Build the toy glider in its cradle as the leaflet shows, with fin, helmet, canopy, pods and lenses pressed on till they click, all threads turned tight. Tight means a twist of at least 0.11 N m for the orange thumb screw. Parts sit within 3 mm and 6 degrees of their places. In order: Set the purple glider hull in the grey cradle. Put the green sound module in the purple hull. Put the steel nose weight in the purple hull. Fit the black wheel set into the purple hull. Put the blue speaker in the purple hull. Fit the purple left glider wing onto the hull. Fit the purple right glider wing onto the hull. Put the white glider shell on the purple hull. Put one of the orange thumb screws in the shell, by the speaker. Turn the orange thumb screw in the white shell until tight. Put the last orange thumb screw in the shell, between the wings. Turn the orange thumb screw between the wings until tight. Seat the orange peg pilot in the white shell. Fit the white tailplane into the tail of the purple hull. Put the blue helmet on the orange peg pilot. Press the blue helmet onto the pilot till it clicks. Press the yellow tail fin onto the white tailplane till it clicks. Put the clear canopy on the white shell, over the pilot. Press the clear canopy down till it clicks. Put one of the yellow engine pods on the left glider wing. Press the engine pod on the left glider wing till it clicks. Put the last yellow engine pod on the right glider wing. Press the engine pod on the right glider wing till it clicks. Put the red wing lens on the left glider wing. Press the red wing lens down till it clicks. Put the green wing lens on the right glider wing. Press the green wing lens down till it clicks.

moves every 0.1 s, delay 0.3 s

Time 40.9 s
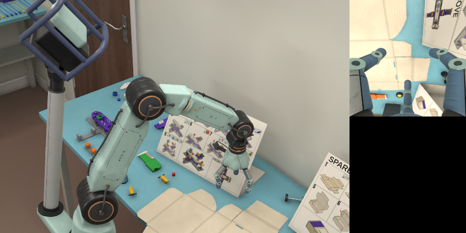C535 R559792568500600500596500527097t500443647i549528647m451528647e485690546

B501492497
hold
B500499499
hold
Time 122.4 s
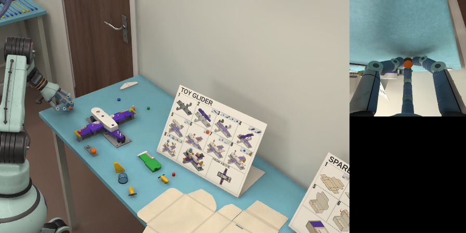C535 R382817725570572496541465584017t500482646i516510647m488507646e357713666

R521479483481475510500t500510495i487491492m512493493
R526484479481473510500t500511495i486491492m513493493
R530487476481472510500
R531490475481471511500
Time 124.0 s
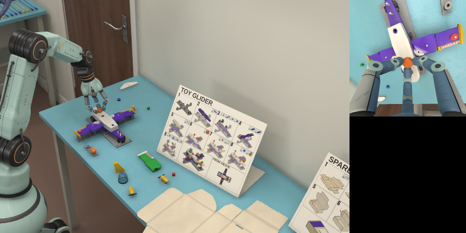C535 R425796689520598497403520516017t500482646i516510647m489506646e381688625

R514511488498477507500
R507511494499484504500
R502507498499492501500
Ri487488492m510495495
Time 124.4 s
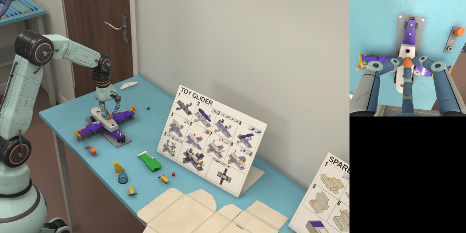C535 R436798680507600497405506470017t500482646i516509647m489506646e386690624

hold
hold
R499502501499500500500
R499504502497500500500
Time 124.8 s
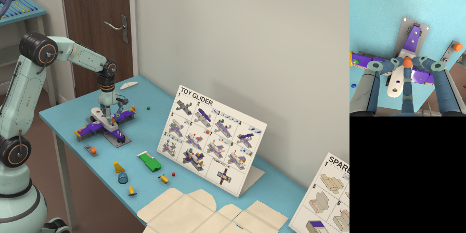C535 R438801678503600497410502457017t500482646i516509647m489506646e389691626

R499505502
R500505501
R500505499i487488492m508495495
R500505499
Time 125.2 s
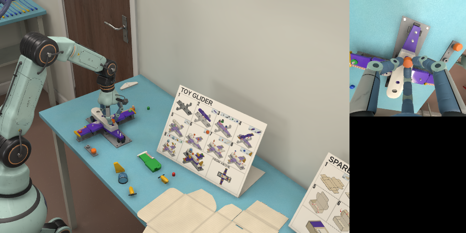C535 R437802678504600494410501456017t500482646i516509647m489506646e389692627

R500504500
R500503500500504500500
R501502501500524500500
R502502501500545500500
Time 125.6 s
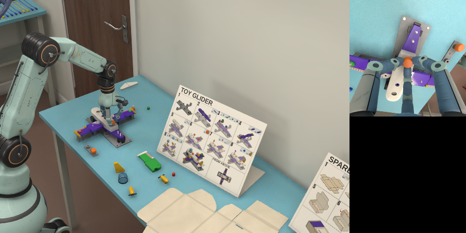C535 R437804678504600494410501456017t500482646i517509647m489505646e390692628

R502502501500556500500
R502502501500557500500
R502502500500557500500t501512494m507496496
R502502500500558500500
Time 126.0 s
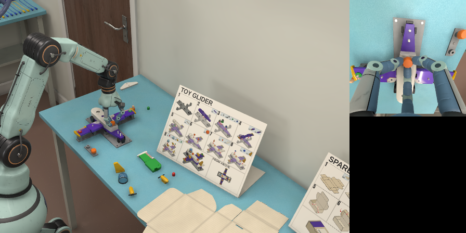C535 R438805679502600493402501480017t500482646i517509647m489505646e391693629

R502502499500558500500
R502502498500558501500
R502502498500557501500
R501502497500558500500
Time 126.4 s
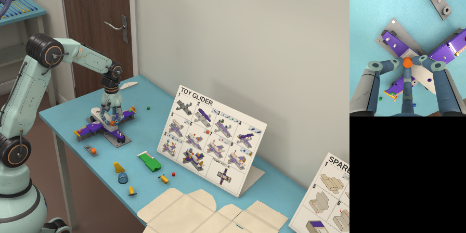C535 R439805679496600494427501568017t500482646i517508647m489505645e393694630

R500501497500558500500t501512495i486489492m506496497
R500501497500558500500
R499502497500557500500
R499502498500558500500
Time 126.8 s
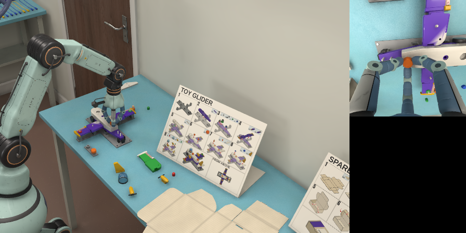C535 R440805678493600499505501600017t500482646i517509647m489506645e394694628

R499501498500558500500
R498501498500557500500
R497502499500558499500
R497501499500558499500
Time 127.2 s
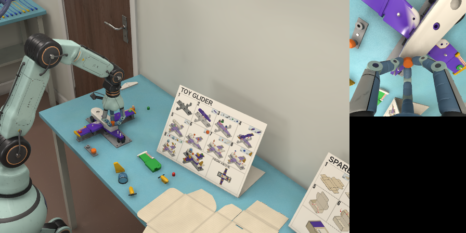C535 R440805677495600505579501561017t500482646i517509647m489506646e392692626

R497501500500557500500
R497501500500558500500
R497501501500558500500
R497501501500558500500
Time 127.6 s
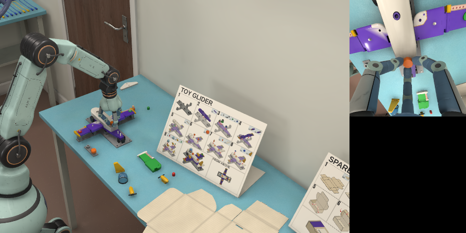C535 R439805677501600507598500480017t500482646i517509647m489506646e389690624

R498501502500557500500
R498501502500557499500t501512494m505496497
R499501503500557499500
R499501503500553500500
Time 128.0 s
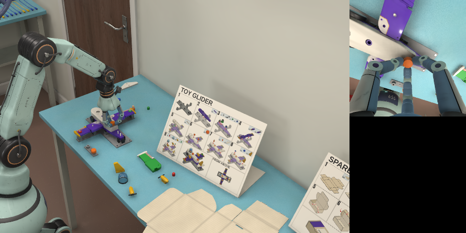C535 R438805677506600504548501412017t500482646i517509647m489506646e388690624

R500501502500533500500
R500501500500512500500
hold
R500501500
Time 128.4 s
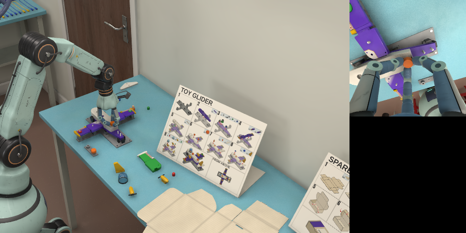C535 R437805678507600498467501406017t500482646i517509647m489506646e388691626

Rt501509496i489491494m504497498
Rt500503499i496497498m501499499
Rt500499500i501500500m499501500
Rt500497500i503501500m497502500
Rt500495500i504502500m496502500
R500501500t500494500i504503499m491505500
Rt500497501i502502500m493505501
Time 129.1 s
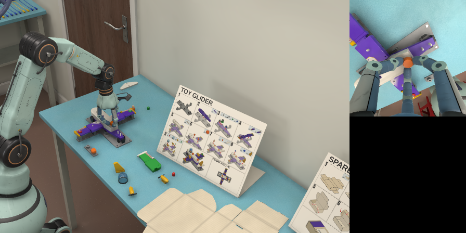C535 R437805678507600498457501410019t500481646i518510647m488506646e388691626

Rt500499500
R500500500500495500500m497502501
R501500500499475501500
R503500500497454503500m497502501
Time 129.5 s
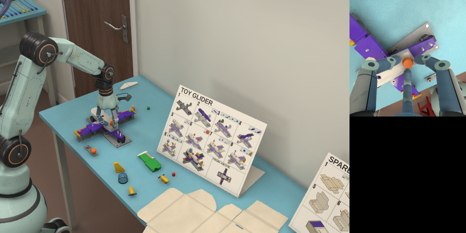C535 R437806678507600498457501410031t500475646i521512647m481510646e389691626

R504500500497444503500
R503500500498442503500m500501500
R502500500498441503500
R501500500498441502500m501500500
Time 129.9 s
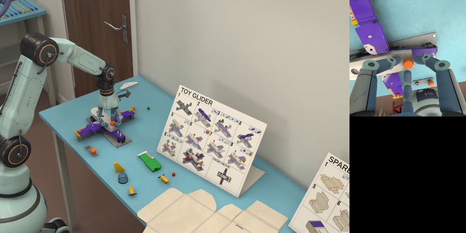C535 R438806678505600498503498400034t500475646i522512647m478512647e389691626

R500500500499442502500
R500499499499441503500
R500499499500441503500
R500500500500441502500
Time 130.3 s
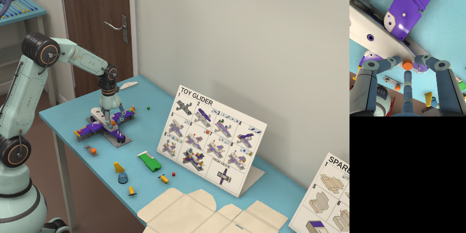C535 R439805678503600499572497431034t500475646i522512647m478513647e390692627

R500500500500441501500
R500500500500441501500
R500500500500441500500
R500500500500442500500
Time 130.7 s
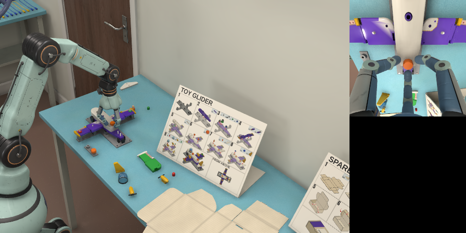C535 R438805678500600500597500524033t500475646i522512647m479513647e390692626

R500500501500441500500
R500500500500441500500
R500500500500442500500
R500500500500441500500
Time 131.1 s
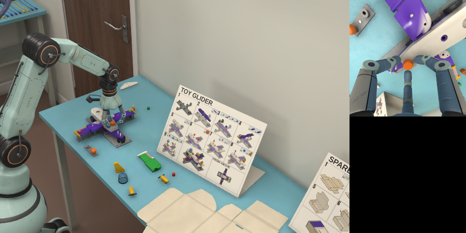C535 R438805678500600500543500590033t500475646i522512647m479513647e391692626

R500500500500441500500
R500499500500441500500
R500499500500441500500
R500500500500442500500
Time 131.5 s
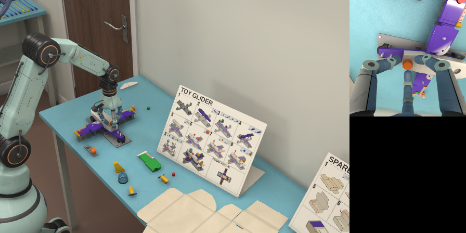C535 R438805678500600500467500595033t500475646i522512647m479513647e391692626

R500500500500442500500
R500500500500441500500
R500500500500441500500
R500500500500446500500t500504501i495497500m505497500
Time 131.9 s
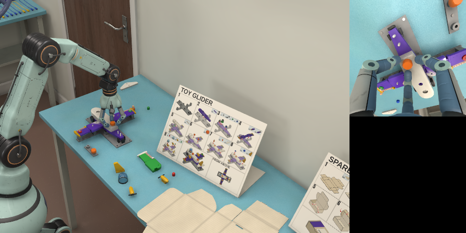C535 R438805678500600500406500534033t500475646i522512647m479513647e391692626

R500500500500466500500
Rt500505500i495497499m505497499
Rt500506500i495497500m505497500
Rt500506500i495497500m504497500
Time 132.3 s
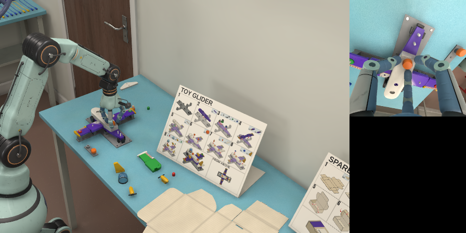C535 R438805678500600500416500445029t500477647i520511647m481511647e391692626

Rt500501500i495497500m500499500
R500500500t500504498i495497497m505497497
Rt500509496i490494494m510494494
R500500500500504500500t500509496
R500500500500524500500
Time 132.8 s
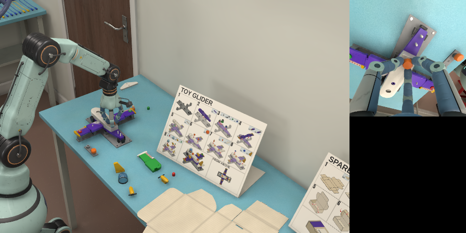C535 R438805678500600500419500442020t500481648i515509648m484509647e391692626

R500500500500546500500
R500500500500557500500t500508496i490494494m510494495
R500500500500559500500t500509495i489494493m511493494
R500500500500559500500t500510495i487493493m513492493
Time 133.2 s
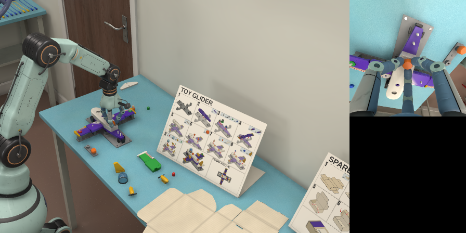C535 R438805678500600500411500455018t500483647i515508647m486509646e391692626

R500499500500559500500t500511495i487492493
R500499500500559500500
R500500500499559500500
R500500500499558500500
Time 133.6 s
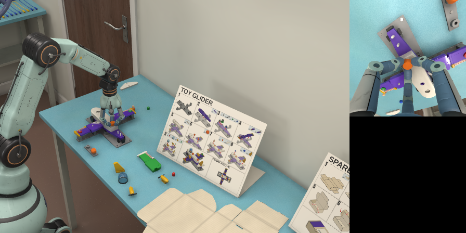C535 R438805678500600501413500549018t500483646i514508646m486509646e391692626

R500500500500559500500
R500500500500559500500
R500500499500559500500
R500500500500559500500
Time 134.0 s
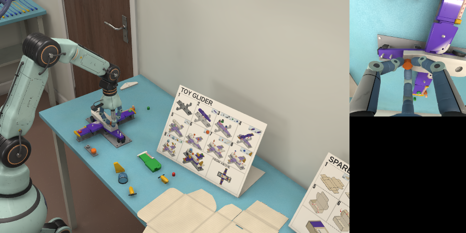C535 R439805678500600500483500599018t500483646i514508646m486509646e391692627

R500499500500559500500
R499499500500559500500
R499500500500558500500
R500500500500559500500
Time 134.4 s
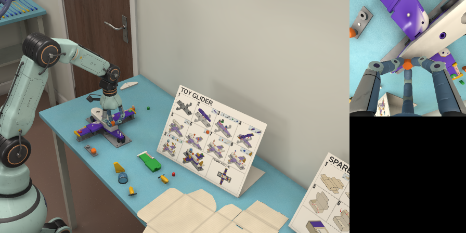C535 R439805678500600500566500575018t500483646i515508646m486509646e391692627

R500500500500559500500
R500500500500559500500
R500500500500558499500i486493492m512491493
R500500500500559499500
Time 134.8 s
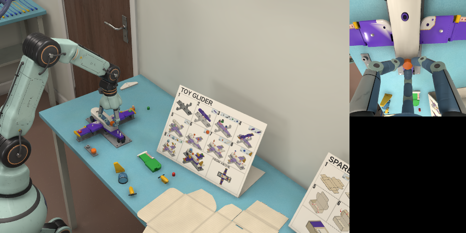C535 R438805678500600500600500496018t500483646i515508646m486509646e391692627

R500499500500559500500
R500499500500558500500
R500500500500559500500
R500500500500559500500
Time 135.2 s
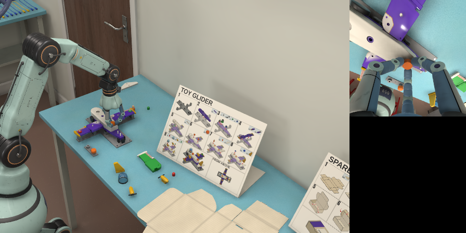C535 R438805678500600500560500420017t500483646i514508646m486509646e391692627

R500500500500556500500
R500500500500534500500
hold
hold
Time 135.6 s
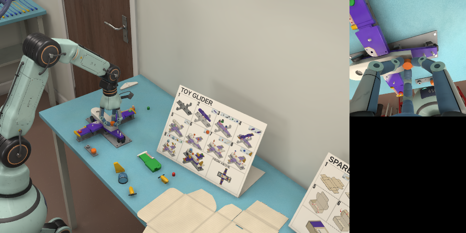C535 R438805678500600500476500403017t500483646i514508646m486508646e391692627

hold
Rt500506498i493496497m506496497
Rt500499500i500499500m501500500
Rt500498500i502501500m498501500
Rt500496500i503502500m497502500
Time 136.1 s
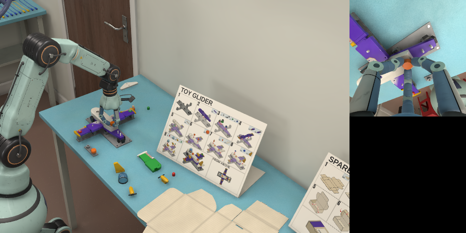C535 R438805678499600500458500409018t500483646i514508646m486509646e391692627

Rt500495500i505503500m494503500
Ri505503500
hold
hold
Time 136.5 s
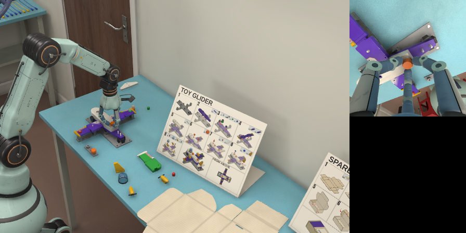C535 R438805678499600500458500409024t500479647i517510647m483510646e391692627

R500500500500487500500
R500500500500464500500
R500500500500448500500
R500500500500443500500
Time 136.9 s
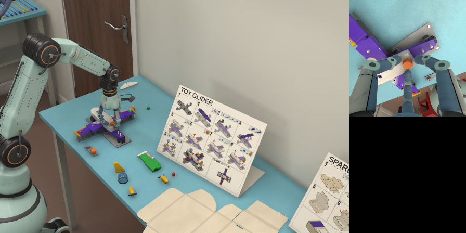C535 R438805678500600500460500408033t500476647i521512647m479512647e391692627

R500500500500443500500
R500500500500443500500
R500500500500443500500
R500500500500442500500
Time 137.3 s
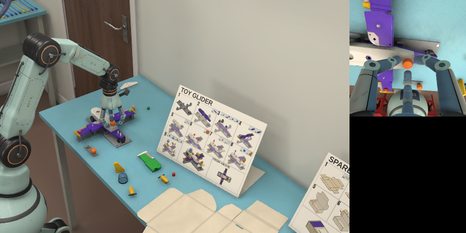C535 R438805678500600500534500406033t500476647i521512647m479512647e391692627

R500500500500442500500
R500500500500442500500
R500500500500442501500
R500500500500442501500
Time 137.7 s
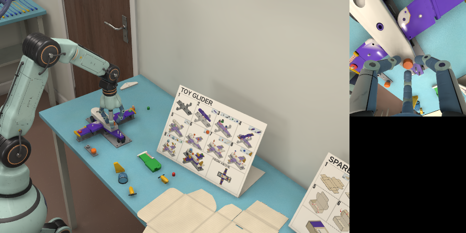C535 R438805678500600500589500455033t500476647i521512647m479512647e391692627

R500500500500443500500
R500500500500443500500
R500500500500443500500
R500500500500443500500
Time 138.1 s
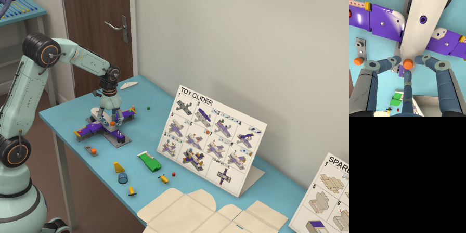C535 R438805678500600500587500550033t500476647i521512647m479512647e391692627

R500500500500442500500
R500500500500442500500
R500500500500443500500
R500500500500443500500
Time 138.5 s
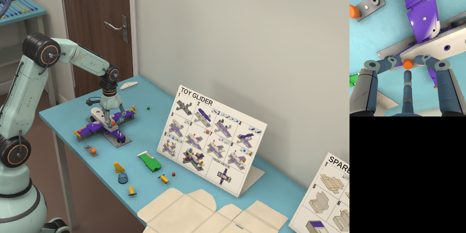C535 R438805678500600500529500596033t500476647i521512647m479512647e391692626

R500500500500443500500
R500500500500443500500
R500500500500442500500
R500500500500442500500
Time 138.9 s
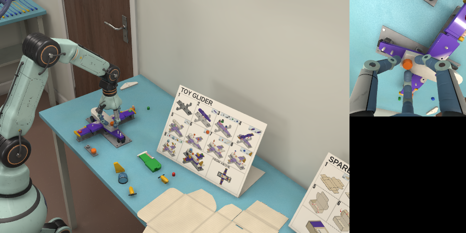C535 R438805678500600500437500577033t500476647i521512647m479512647e391692626

R500500500500442500500
R500500500500442500500
R500500500500456500500t500506500i496497500m505497500
R500500500500479500500
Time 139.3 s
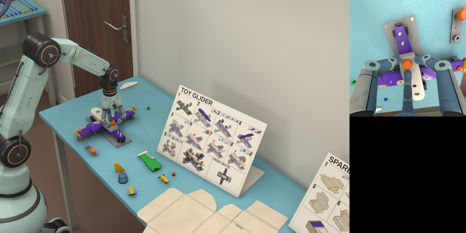C535 R438805678500600500400500501033t500476647i521512647m479512647e391692627

Rt500506500i496498500m505497500
Rt500506500i495498500m505497500
Rt500501500i495498500m505497500
Ri495497500m501500499
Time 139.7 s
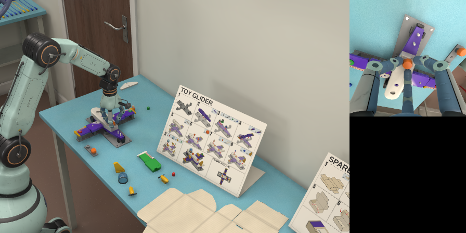C535 R438805678500600500413500451024t500481647i518510647m483510647e391692627

Rt500505498i497498498m504497498
Rt500510496i492496495m509495495
Rt500511495i491495494m512493494
hold
R500500499500513500500
R500500499500537500500
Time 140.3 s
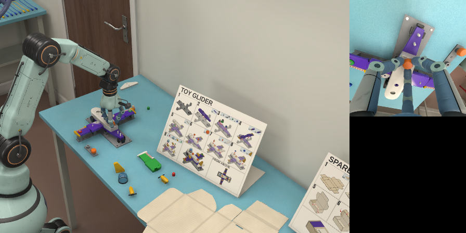C535 R438805678500600500412500452019t500483647i515509647m485509647e391692627

R500500500500553500500m510493495
R500500500500558500500i490494495m511493494
R499500500500558500500t500511495i488493494m512492493
R499499500500559500500t500512495i487493494m513491493
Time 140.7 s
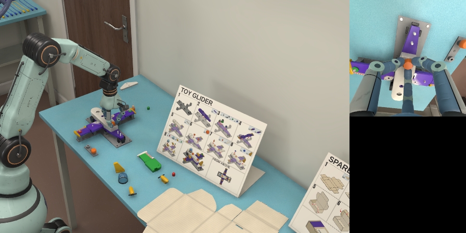C535 R439805678500600500403500476018t500484647i515509646m485509647e391692627

R500500500499558500500i486492493
R500500500499559500500
R500500500500559500500m514490492
R500500500500558500500
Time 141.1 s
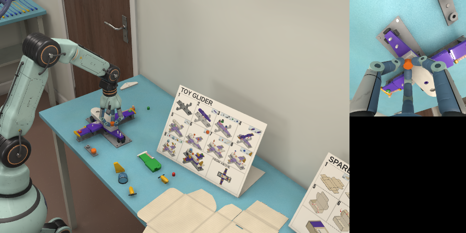C535 R438805678500600501419500559018t500484647i515509646m486509646e391692626

R500500500500558500500
R500499500500559500500
R500499500500559500500
R500500500500559500500
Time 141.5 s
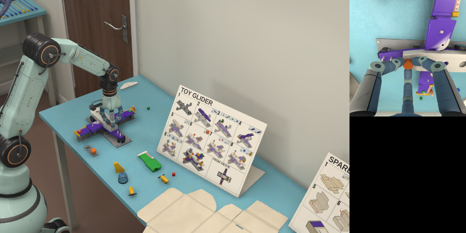C535 R438805678500600500495500600017t500484647i515509646m486509647e391692627

R500500500500559499500
R500500500500559499500
R500500500500559500500
R500500500500559500500
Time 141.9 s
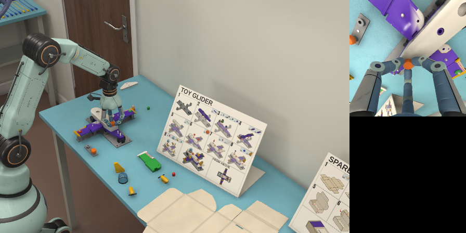C535 R438805678500600500574500567017t500484647i515509646m486509647e391692627

R500500500500559500500
R500499500500559500500
R500500500500559499500
R500500500500559499500
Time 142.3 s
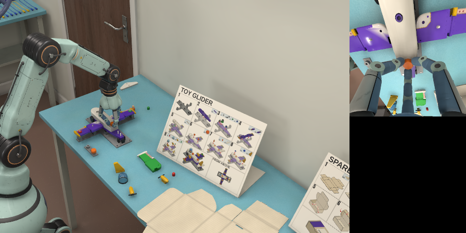C535 R438806678500600500599500484017t500484647i515509646m486509647e391692627

R500500500500559500500i486493492m513490492
R500500500500559500500
R500500500500558500500
R500500499500559499500
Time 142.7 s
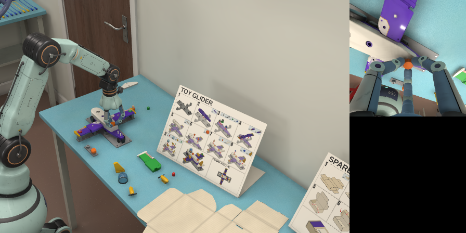C535 R438806678500600500559500419017t500484647i515509646m486509647e391692627

R500500499500545500500
R500500500500521500500
R500500500499506500500
Rt500510495i487494494m510491494
